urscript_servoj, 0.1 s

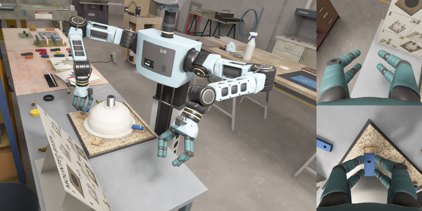R joints 107 55 -125 118 -92 68 42, 408 -221 78, 0 -1 -100, -95 -31 0, 18, tips 19 -17 130, 19 17 130, -19 17 130, -19 -17 130. L joints -37 103 36 110 -102 52 -55, 555 383 231, 61 -1 -79, -1 -100 0, 38, tips 18 27 131, 19 -27 131, -19 -27 131, -19 27 130. Torso joints 774. Base. Camera 1037 600 712, -74 -45 -50, -57 81 13
servoj([1.8653, 0.9681, -2.1793, 2.0653, -1.6019, 1.1782, 0.7355]) # right
rq_move(214) # right
set_thumb([0.019, -0.017, 0.130]) # right
set_index([0.019, 0.017, 0.130]) # right
set_middle([-0.019, 0.017, 0.130]) # right
set_ring([-0.019, -0.017, 0.130]) # right
servoj([-0.6496, 1.7958, 0.6274, 1.9251, -1.7788, 0.9010, -0.9581]) # left
rq_move(169) # left
set_thumb([0.018, 0.027, 0.131]) # left
set_index([0.019, -0.027, 0.131]) # left
set_middle([-0.019, -0.027, 0.131]) # left
set_ring([-0.019, 0.027, 0.130]) # left
set_torso([0.774])
set_base([0.000, 0.000, 0.0000])

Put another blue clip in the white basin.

servoj([1.8579, 0.9732, -2.1800, 2.0775, -1.6082, 1.1703, 0.6649]) # right
rq_move(248) # right
set_thumb([0.019, -0.002, 0.124]) # right
set_index([0.019, -0.006, 0.119]) # right
set_middle([-0.019, -0.005, 0.120]) # right
set_ring([-0.019, 0.005, 0.120]) # right
set_thumb([0.018, 0.027, 0.130]) # left
set_middle([-0.019, -0.027, 0.130]) # left
set_ring([-0.019, 0.027, 0.131]) # left
set_base([0.000, 0.000, 0.0001])
